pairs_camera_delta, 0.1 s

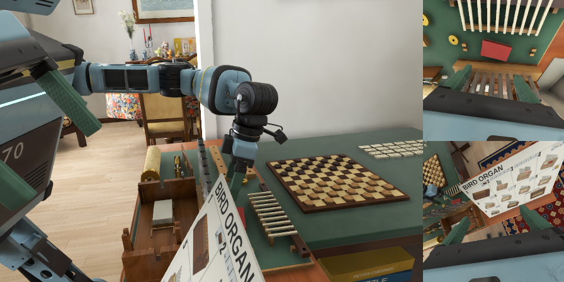R -139 8 247, 54 76 36, -4 46 -89, 110. L 49 101 647, -21 91 35, -3 36 -93, 93. Base. Camera 453, -5 -93 -36

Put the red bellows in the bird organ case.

R: position x=+0 y=+0 z=+0 | L: position x=+3 y=+40 z=+16 rotation rx=+0.0 ry=+0.0 rz=-0.3 | base forward=+0 left=+0 turn_left=+0.0
